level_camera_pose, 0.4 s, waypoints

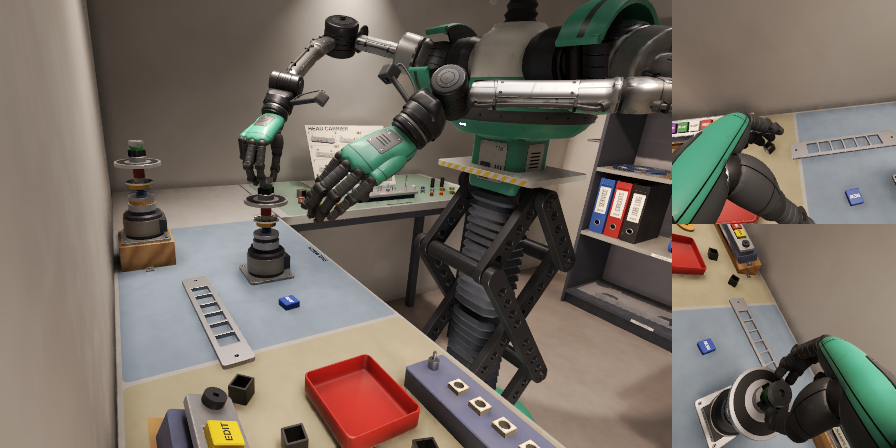R -143 182 860, 0 100 0, -43 1 -90, 35, tips 15 22 124, 24 72 126, 6 72 125, -10 40 66, -21 39 60. L 13 156 601, -33 88 35, 73 0 68, 96, tips 15 12 123, 21 -106 124, 4 -106 125, -13 -107 122, -28 -104 102. Base. Camera 408, 2 31 95, 100 -5 0
R464546465500600500457501410035t500500500i500500500m500500500r500500500l500500500 L503539400467588535573500568096t500500500i500500500m500500500r500500500l500500500 B500500500

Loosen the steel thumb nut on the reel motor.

R464546465501600500414501449036t500501500r500500499
